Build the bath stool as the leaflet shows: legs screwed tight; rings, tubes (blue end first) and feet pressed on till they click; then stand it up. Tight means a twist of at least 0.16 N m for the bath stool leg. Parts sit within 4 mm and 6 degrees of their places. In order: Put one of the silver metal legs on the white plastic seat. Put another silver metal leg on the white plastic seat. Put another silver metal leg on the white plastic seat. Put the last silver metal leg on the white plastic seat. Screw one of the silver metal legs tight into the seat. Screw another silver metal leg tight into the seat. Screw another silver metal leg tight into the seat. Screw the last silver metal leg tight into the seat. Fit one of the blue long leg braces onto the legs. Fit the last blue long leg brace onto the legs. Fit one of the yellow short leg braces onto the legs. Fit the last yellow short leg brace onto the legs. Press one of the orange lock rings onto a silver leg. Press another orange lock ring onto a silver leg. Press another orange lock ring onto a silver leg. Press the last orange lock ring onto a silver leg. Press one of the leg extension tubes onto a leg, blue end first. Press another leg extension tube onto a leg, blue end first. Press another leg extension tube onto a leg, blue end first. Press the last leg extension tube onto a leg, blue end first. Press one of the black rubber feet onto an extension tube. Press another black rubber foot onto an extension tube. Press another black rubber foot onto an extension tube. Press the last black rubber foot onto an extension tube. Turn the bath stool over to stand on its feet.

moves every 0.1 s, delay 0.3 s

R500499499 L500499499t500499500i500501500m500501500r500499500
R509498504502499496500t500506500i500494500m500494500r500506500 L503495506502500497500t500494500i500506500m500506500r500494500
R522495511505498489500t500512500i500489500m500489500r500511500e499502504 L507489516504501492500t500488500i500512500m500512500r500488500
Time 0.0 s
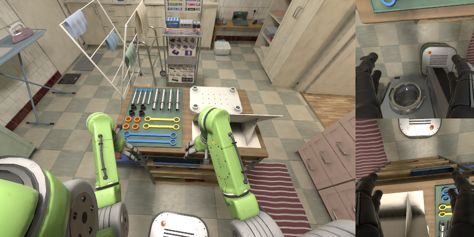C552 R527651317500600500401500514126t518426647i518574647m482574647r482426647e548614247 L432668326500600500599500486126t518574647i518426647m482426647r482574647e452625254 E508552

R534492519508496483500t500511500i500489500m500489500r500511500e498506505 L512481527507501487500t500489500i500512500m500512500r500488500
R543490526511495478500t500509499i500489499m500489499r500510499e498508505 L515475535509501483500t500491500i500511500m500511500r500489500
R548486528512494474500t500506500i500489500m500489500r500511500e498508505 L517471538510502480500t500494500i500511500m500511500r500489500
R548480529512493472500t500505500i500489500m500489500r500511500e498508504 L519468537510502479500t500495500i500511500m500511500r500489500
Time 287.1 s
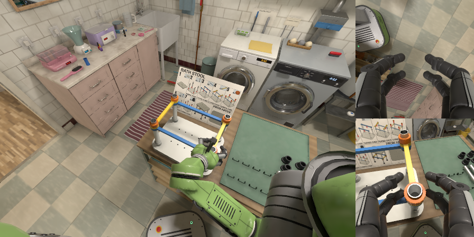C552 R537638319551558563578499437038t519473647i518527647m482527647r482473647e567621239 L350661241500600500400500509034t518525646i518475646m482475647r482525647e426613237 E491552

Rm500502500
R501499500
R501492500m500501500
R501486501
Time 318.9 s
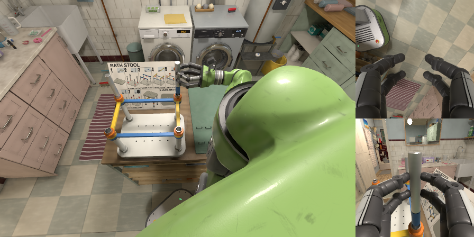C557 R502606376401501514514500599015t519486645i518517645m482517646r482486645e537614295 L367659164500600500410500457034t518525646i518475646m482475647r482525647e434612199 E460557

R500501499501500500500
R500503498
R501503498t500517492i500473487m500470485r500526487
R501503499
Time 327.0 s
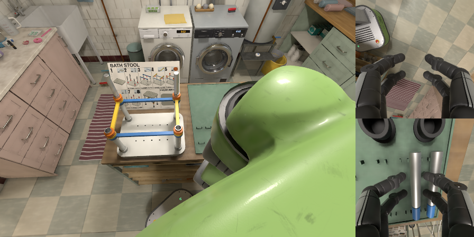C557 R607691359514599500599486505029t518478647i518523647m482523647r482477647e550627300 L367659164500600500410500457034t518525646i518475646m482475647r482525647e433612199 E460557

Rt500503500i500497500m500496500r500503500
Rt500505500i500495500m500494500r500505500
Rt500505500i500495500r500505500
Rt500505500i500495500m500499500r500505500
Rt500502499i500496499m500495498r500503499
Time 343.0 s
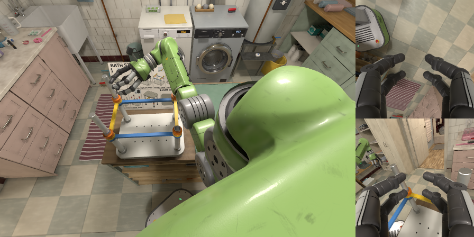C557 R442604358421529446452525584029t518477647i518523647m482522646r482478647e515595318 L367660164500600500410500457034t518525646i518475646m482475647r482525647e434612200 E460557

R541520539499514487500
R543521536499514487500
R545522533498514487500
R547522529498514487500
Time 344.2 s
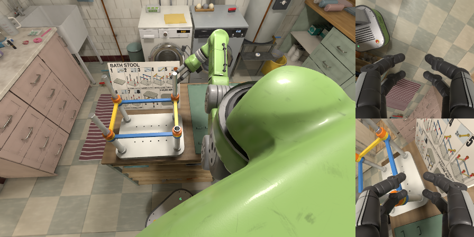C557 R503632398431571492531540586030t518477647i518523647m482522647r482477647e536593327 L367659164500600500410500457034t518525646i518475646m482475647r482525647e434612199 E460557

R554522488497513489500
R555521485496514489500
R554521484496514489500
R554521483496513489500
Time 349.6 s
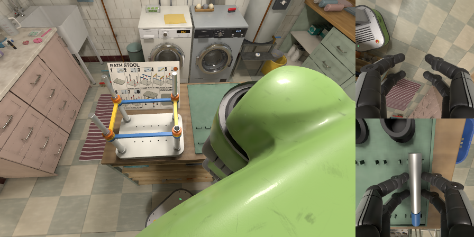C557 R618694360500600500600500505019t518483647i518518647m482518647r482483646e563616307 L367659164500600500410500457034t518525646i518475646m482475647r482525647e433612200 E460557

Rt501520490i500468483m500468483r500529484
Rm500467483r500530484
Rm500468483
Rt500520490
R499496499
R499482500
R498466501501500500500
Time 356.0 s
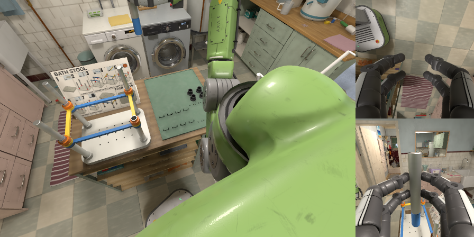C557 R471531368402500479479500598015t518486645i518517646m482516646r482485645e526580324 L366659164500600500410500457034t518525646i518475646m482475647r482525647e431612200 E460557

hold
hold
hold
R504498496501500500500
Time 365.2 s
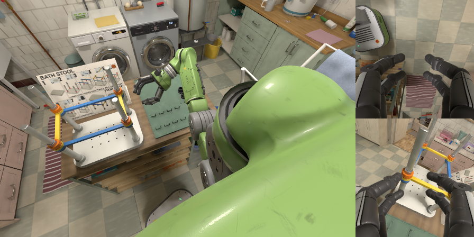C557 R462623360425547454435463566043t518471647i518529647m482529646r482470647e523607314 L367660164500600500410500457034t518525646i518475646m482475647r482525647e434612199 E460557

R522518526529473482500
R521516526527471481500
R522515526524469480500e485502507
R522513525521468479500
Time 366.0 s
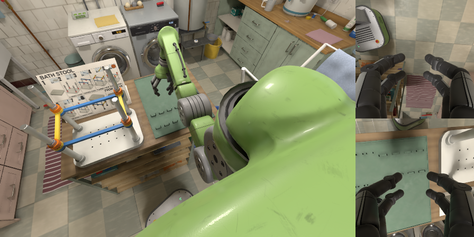C557 R483640385490599487408486464043t518471647i518529647m482529646r482470647e513600323 L367660164500600500410500457034t518525646i518475646m482475647r482525647e434612199 E460557

R519505525507467472500e486517499
R518504525505467471500
R517502525502468469500
R517501524500470468500
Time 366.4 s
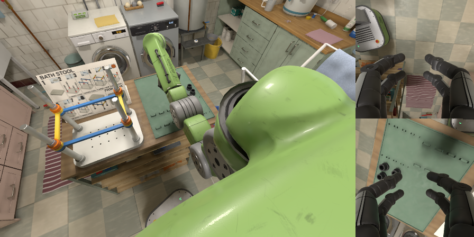C557 R493643397527596508439524424043t518471647i518529647m482529646r482470647e507605324 L367660164500600500410500457034t518525646i518475646m482475647r482525647e434612199 E460557

R516500524498471467500
R515500524496473466500
R513499523495476465500
R512498521495479466500
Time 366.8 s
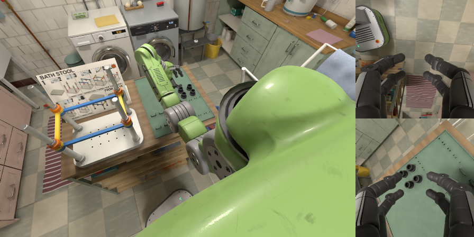C557 R502644409558576530495540409043t518471647i518530647m482529646r482470647e502613324 L367660164500600500410500457034t518525646i518475646m482475647r482525647e434612199 E460557

R510498518495483470500
R508499515495486475500
R506500511497490481500
R504500507498493487500
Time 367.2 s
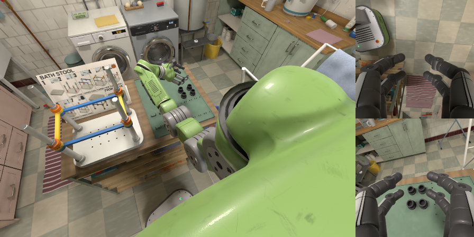C557 R509642420575545548543522413043t518471647i518530647m482529646r482470647e501618323 L367660164500600500410500457034t518525646i518475646m482475647r482525647e434612199 E460557

R502501503499496493500
R501501500500498497500
hold
hold
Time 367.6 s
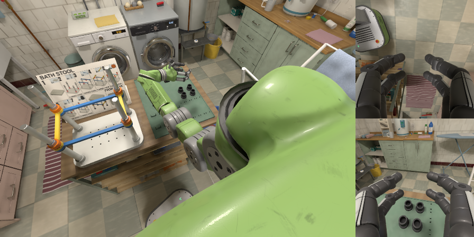C557 R511640426578525558560500420043t518471647i518530647m482529646r482470647e502620323 L367660164500600500410500457034t518525646i518475646m482475647r482525647e434612199 E460557

R501499500
hold
R501501500e500502500 L501501499e500502500
R501506499e500507500 L501506499e500507500
R501513499e500513500 L501512500e500514500
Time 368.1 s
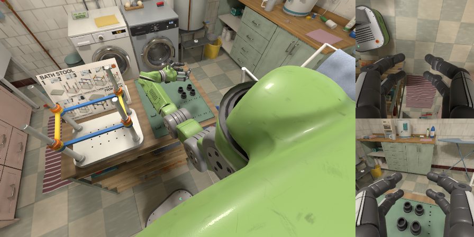C557 R511640426577524559561499420043t518471647i518530647m482529646r482470647e502620322 L367660164500600500410500457034t518525646i518475646m482475647r482525647e434612199 E460557

R501519500e500517501 L501518500e500519500
R501524500e499519501 L501524500e500522500
R501523499e500520501 L501524499e500522500
R501522499e500520500 L501522499e500521500
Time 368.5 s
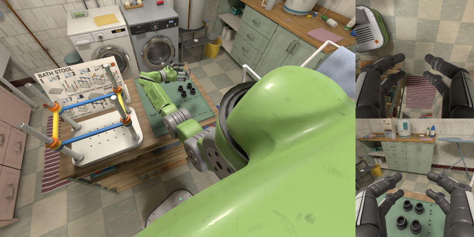C557 R511641426577524559561499420043t518471647i518530647m482529646r482470647e502620323 L367660164500600500410500457034t518525646i518475646m482475647r482525647e434612199 E460557

R501519499e500520500 L501519499e500520500
R501518499e500520501 L501519500e500520500
R501519500e500520501 L501519500e500520500
R501521500e500520501 L501521500e500521500
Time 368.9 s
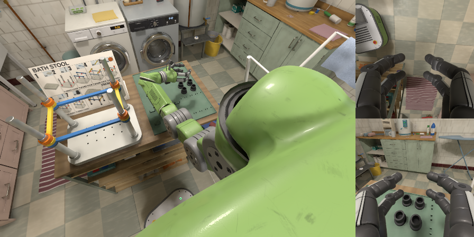C557 R511642426577524559561499420043t518471647i518530647m482529646r482470647e502619322 L367661163500600500410500457034t518525646i518475646m482475647r482525647e434612199 E460557

R501521500e500520500 L501520500e500521500
R501520499e500520500 L501519499e500520500
R501519499e500519500 L501519499e500520500
R501518499e500519500 L501519499e500520500
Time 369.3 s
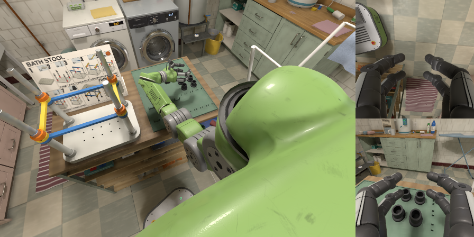C557 R511642426577524559561499420043t518471647i518530647m482529646r482470647e502619323 L367661164500600500410500457034t518525646i518475646m482475647r482525647e434612199 E460557

R501518500e500519501 L501518500e500519500
R501515500e500519500 L501515500e500517500
R501509500e500515500 L501509500e499512500
R501503499
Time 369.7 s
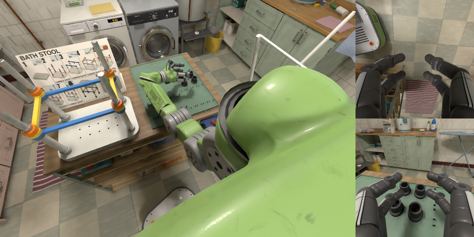C557 R511642426577524559561499420043t518471647i518530647m482529646r482470647e502619322 L367661164500600500410500457034t518525646i518475646m482475647r482525647e434612199 E460557

hold
hold
hold
hold
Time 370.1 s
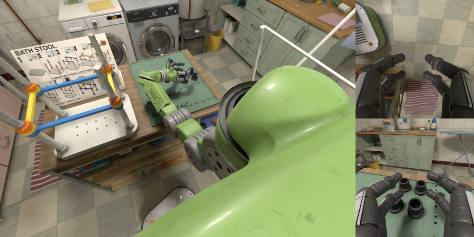C557 R511640426577524559561499420043t518471647i518530647m482529646r482470647e502620322 L367659164500600500410500457034t518525646i518475646m482475647r482525647e434612199 E460557

E506498
E527489
E557476
E584465
E592461
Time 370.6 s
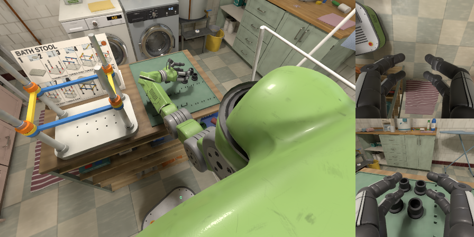C557 R512640426578524558560499420043t518471647i518530647m482529646r482470647e502620322 L367659164500600500409500458034t518525646i518475646m482475647r482525647e434612200 E460557

E578467
E548480
hold
hold
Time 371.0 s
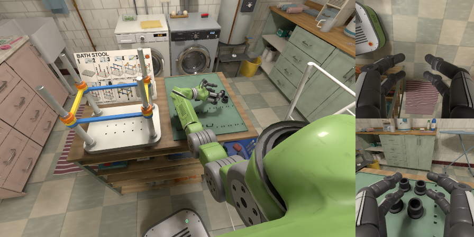C550 R568642412591524533534499406043t518471647i518530647m482529646r482470647e528622316 L353662204500600500401500486034t518525646i518475646m482475647r482525647e427614219 E477550

hold
hold
hold
hold
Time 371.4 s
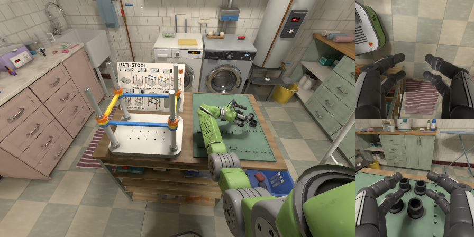C546 R597644397596524517518499402043t518471647i518530647m482529646r482470647e542624309 L350663228500600500400500502034t518525646i518475646m482475647r482525647e426615230 E486546

R493492498
R487485496501500501500
R490488497
hold
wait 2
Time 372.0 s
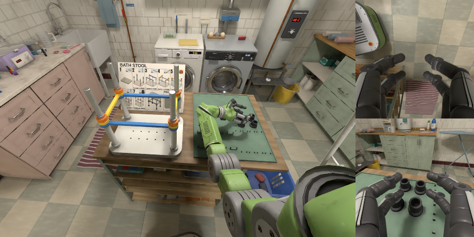C546 R593640397595524518518500402043t518471647i518530647m482529646r482470647e540624308 L350663228500600500400500503034t518525646i518475646m482475647r482525647e426615230 E487546

hold
R504511500
R506523501
R507527501
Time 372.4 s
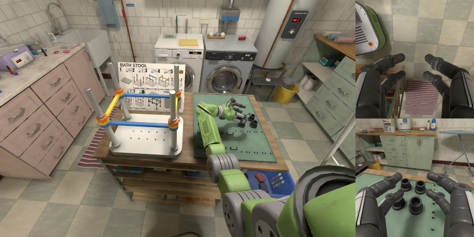C546 R593640397595524518518500402043t518471647i518530647m482529646r482470647e540623309 L350663228500600500400500503034t518525646i518475646m482475647r482525647e426615230 E487546

R507525501500499500500
R506522500
R505519500
R503511499
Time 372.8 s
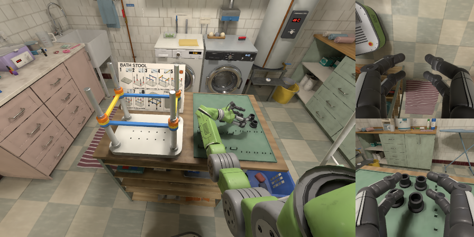C546 R595649397595524517518500402043t518471647i518530647m482529646r482470647e541624310 L350663228500600500400500503034t518525646i518475646m482475647r482525647e426615230 E487546

R501503499
hold
Rt500503500i500497500m500498500r500503500
Rt500505500i500495500m500495500r500506500
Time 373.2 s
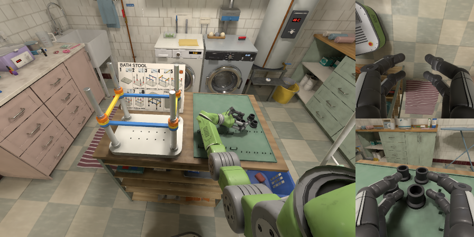C546 R597656398595524518519500402043t518471647i518530647m482529646r482470647e542624311 L350663228500600500400500503034t518525646i518475646m482475647r482525647e426615230 E487546

Rt500505500
Rt500505500i500495500m500495500r500506500
Rt500504500i500495500m500495500r500504500
Rt500503499i500495499m500495499r500506498
Rt500510497i500486496m500486496r500515495
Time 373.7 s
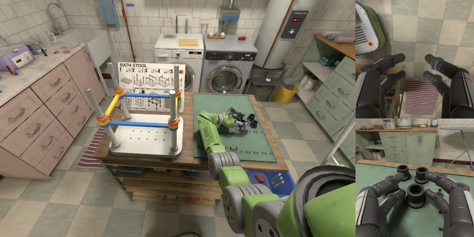C546 R597656398595524518519500402035t518475647i518526646m482526646r482475647e542624311 L350663228500600500400500503034t518525646i518475646m482475647r482525647e426615230 E487546

Rt500515495i500479492m500478492r500523491
Rt500511496i500484494m500480493r500520493
Rt500493503i500509504m500499501r500499501
Ri500516506
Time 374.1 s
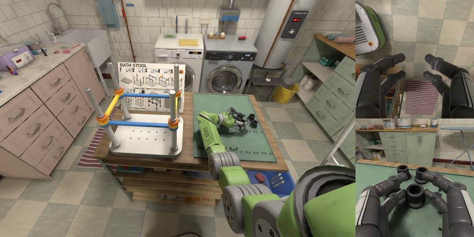C546 R597656398595524518519500402017t518483645i518516644m482522646r482479646e542624311 L350663228500600500400500503034t518525646i518475646m482475647r482525647e426615230 E487546

Rr500498501
Rm500498500
Rt500499500
R501492499
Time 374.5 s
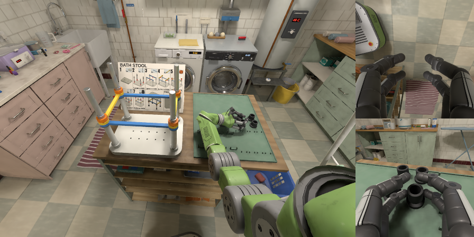C546 R597656398595524518519500402016t518483646i518515645m482522647r482479647e542624311 L350663228500600500400500503034t518525646i518475646m482475647r482525647e426615230 E487546

R501477499m500497499
R499465500502500503500r500502499
R496462501504500508500
R493464502507499513500r500503499
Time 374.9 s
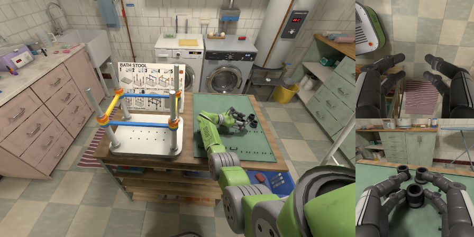C546 R597655397595524518519500402026t518479647i518521646m482522647r482477647e542624310 L350663228500600500400500503034t518525646i518475646m482475647r482525647e426615230 E487546

R490470503509499517500
R485473505511499521500m500497499
R478471508514498527500r500504499
R470468511517498533500
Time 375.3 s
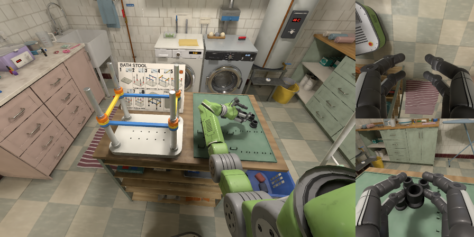C546 R594638399591536522519511402026t518479647i518521646m482522647r482477647e542622308 L350663228500600500400500503034t518525646i518475646m482475647r482525647e426615230 E487546

R463465513519498538500
R458463515520498540500r500505499
R456463515519498539500
R456463514517498539500
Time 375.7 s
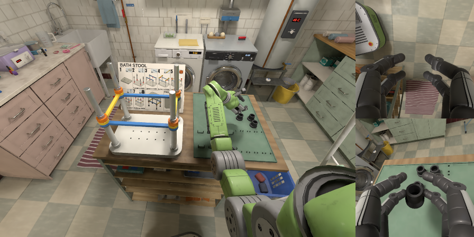C546 R584628402572561534514535407026t518479647i518521646m482522647r482477647e543617309 L350663228500600500400500503034t518525646i518475646m482475647r482525647e426615230 E487546

R456462514516497538500m500496498
R457461513515496538500r500505499
R458461511514496537500
R458459509512496537500m500495499
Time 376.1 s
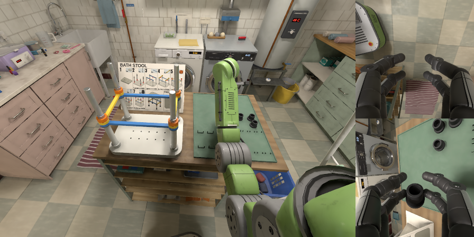C546 R561610411524578558484562424026t518479647i518521646m482522647r482478647e546606311 L350663228500600500400500503034t518525646i518475646m482475647r482525647e426615230 E487546

R458458507511495536500
R460457505511494536500
R461458503510493536500
R460458499509491536500
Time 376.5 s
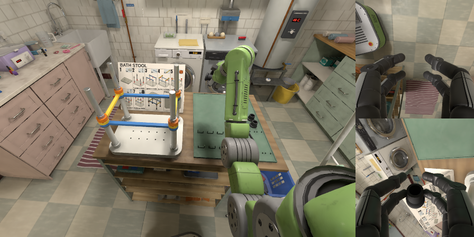C546 R544595415485568572458561433026t518479647i518521646m482522646r482479647e549602312 L350663228500600500400500503034t518525646i518475646m482475647r482525647e426615230 E487546

R460458494508489537500m500494499
R460462488507488538500r500505498
R458469480506486539500
R461481475506485537500
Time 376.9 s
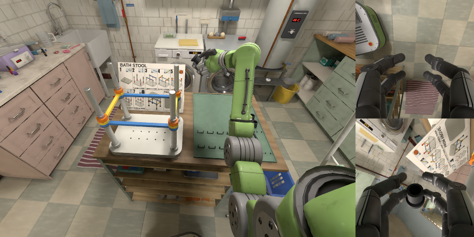C546 R524575417449539576437543436026t518479647i518521646m482522646r482479647e551602311 L350663228500600500400500503034t518525646i518475646m482475647r482525647e426615230 E487546

R469496476504485532500
R479510481503488524500
R489523489502492515500
R496529495501496508500m500494499
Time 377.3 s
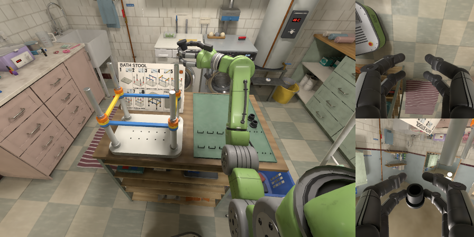C546 R506561409424496565435514425026t518479647i518521646m482522647r482479646e549610307 L350663228500600500400500503034t518525646i518475646m482475647r482525647e426615230 E487546

R499527498
R500519499m500494498r500506499
hold
R501502499
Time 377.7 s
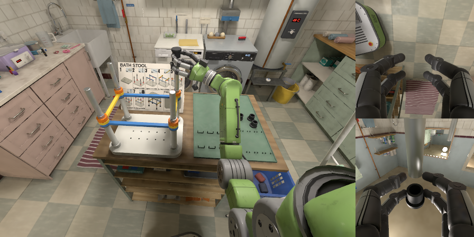C546 R499569403420475555443501418026t518479647i518521646m482522647r482479646e547622300 L350663228500600500400500503034t518525646i518475646m482475647r482525647e426615230 E487546

Rm500494498
hold
hold
R502501499500500501500r500507498
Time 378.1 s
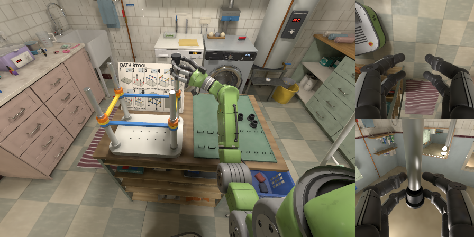C546 R499573403420475555443501418026t518479647i518521646m482521647r482478647e547623300 L350663228500600500400500503034t518525646i518475646m482475647r482525647e426615230 E487546

R502503499501500502500
R501504499501500502500
R501503499r500508498
R501503499m500493498
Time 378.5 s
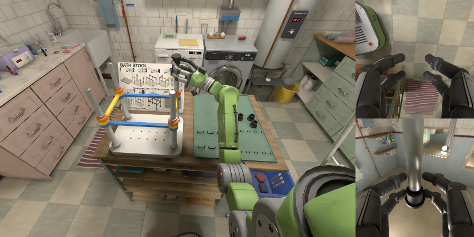C546 R499574403421474555443500418026t518479647i518521646m482522647r482478647e547623300 L350663228500600500400500503034t518525646i518475646m482475647r482525647e426615230 E487546

R501505499
R501505499
R501504499
R501502499r500509497
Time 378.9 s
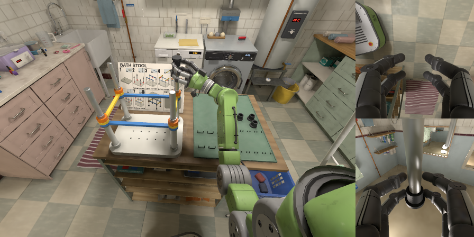C546 R499576403421473555443500418026t518479647i518521646m482522647r482478647e547625299 L350663228500600500400500503034t518525646i518475646m482475647r482525647e426615230 E487546

Rm500492498
hold
hold
R501507499
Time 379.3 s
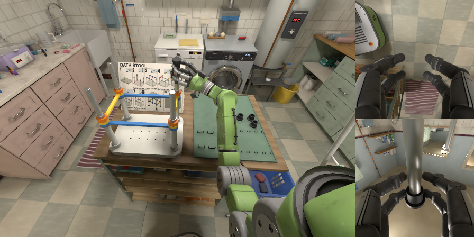C546 R499577403421473555443500418026t518479647i518521646m482522647r482478647e547625298 L350663228500600500400500503034t518525646i518475646m482475647r482525647e426615230 E487546

R501513499t500497500i500503500m500494498r500506498
R501509499t500493500i500506500m500499498r500501498
Rt500494500i500506500m500500498r500500498
R501501499m500500499r500500498
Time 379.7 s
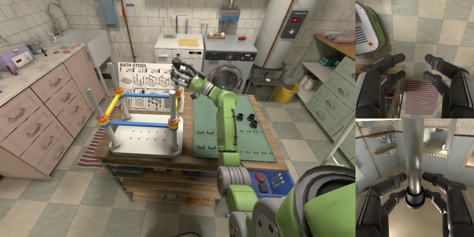C546 R499579403421473555443500418026t518479647i518521646m482522647r482478647e547626298 L350663228500600500400500503034t518525646i518475646m482475647r482525647e426615230 E487546

Rm500501499r500499499
Rm500501500r500498500
R503498497m500502500
R512494491m500503501r500497501
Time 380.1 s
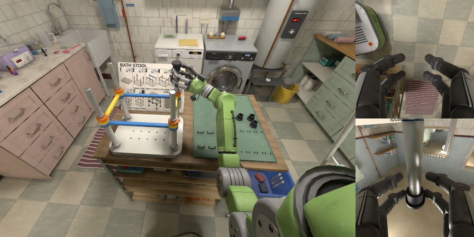C546 R499581403421473555443500418038t518473647i518527647m482524646r482477645e547627297 L350663228500600500400500503034t518525646i518475646m482475647r482525647e426615230 E487546

R521489485499500500500t500503500i500497500m500499501r500500501
R520478486497500497500t500509500i500492500m500493501r500506501
R514467491495500493500t500512500i500488500m500489501r500510501
R506461497494500490500t500504499i500494499m500495499r500504499
